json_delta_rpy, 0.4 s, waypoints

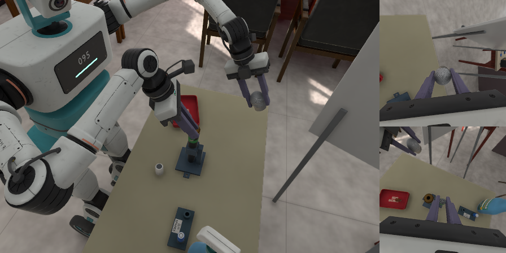R 503 -27 247, 45 20 -87, 42 -91 0, 19. L 648 215 207, 50 -2 -87, 86 5 50, 47. Base. Camera 637 -461 803, -21 61 -76, 92 38 5

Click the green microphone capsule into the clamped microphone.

{"right": {"position": {"x": -10.5, "y": 52.6, "z": 9.1}, "rotation": {"roll": 0.3, "pitch": -0.7, "yaw": 5.9}, "grip": 0.00}, "left": {"position": {"x": -0.1, "y": 0.0, "z": 0.0}, "rotation": {"roll": -0.1, "pitch": 0.0, "yaw": 0.0}, "grip": 0.29}, "base": {"forward": -0.1, "left": 0.0, "turn_left": 0.0}}
